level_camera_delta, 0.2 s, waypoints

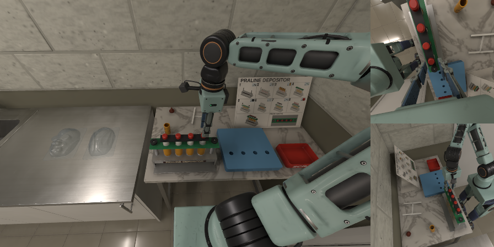R 75 392 338, 0 100 0, -3 0 100, 36. Base. Camera 647, 0 74 68, 100 0 0

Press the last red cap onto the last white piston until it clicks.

R515462518500500500534
